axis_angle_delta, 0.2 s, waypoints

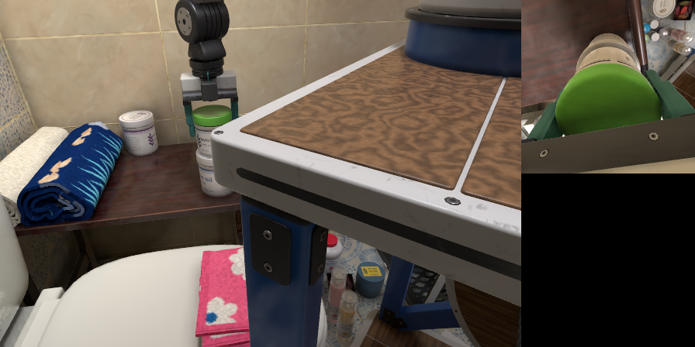R 725 -123 614, 0 0 -100, -71 -70 0, 84. Camera 217 375 902, 52 -69 -50, -80 -59 -3

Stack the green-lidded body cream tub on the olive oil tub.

position: -0.1 0.0 -0.2; rotation: 0.78 -0.62 0.08 0.1; gripper: 11.0
